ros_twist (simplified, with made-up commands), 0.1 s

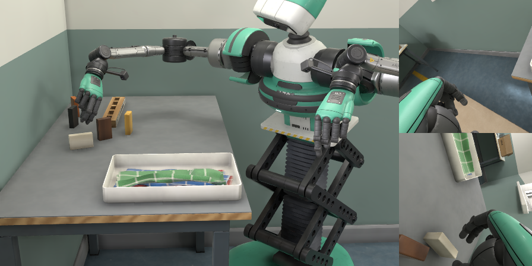R 574 -481 899, 44 -22 -87, 44 90 0, 36, tips 15 21 124, 24 72 125, 6 73 125, -10 40 66, -21 39 60. L 443 290 955, 1 -1 -100, -98 -19 0, 30, tips 15 -16 124, 15 -78 126, 6 -44 74, -10 -40 66, -21 -39 59. Base. Camera 1413 765 1352, -70 -63 -33, -67 75 0

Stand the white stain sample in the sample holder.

right_twist: {linear: {x: 0.007, y: 0.035, z: -0.052}, angular: {x: 0.00, y: 0.00, z: 0.00}}
right_gripper: {position: 0.036}
right_thumb: {thumb_x: 0.000, thumb_y: 0.000, thumb_z: 0.000}
right_index: {index_x: 0.000, index_y: 0.000, index_z: 0.000}
right_middle: {middle_x: 0.000, middle_y: 0.000, middle_z: 0.000}
right_ring: {ring_x: 0.000, ring_y: 0.000, ring_z: 0.000}
right_little: {little_x: 0.000, little_y: 0.000, little_z: 0.000}
left_twist: {linear: {x: 0.000, y: 0.000, z: 0.000}, angular: {x: 0.00, y: 0.00, z: 0.00}}
left_gripper: {position: 0.030}
left_thumb: {thumb_x: 0.000, thumb_y: 0.000, thumb_z: 0.000}
left_index: {index_x: 0.000, index_y: 0.000, index_z: 0.000}
left_middle: {middle_x: 0.000, middle_y: 0.000, middle_z: 0.000}
left_ring: {ring_x: 0.000, ring_y: 0.000, ring_z: 0.000}
left_little: {little_x: 0.000, little_y: 0.000, little_z: 0.000}
cmd_vel: {linear: {x: 0.000, y: 0.000}, angular: {z: 0.00}}
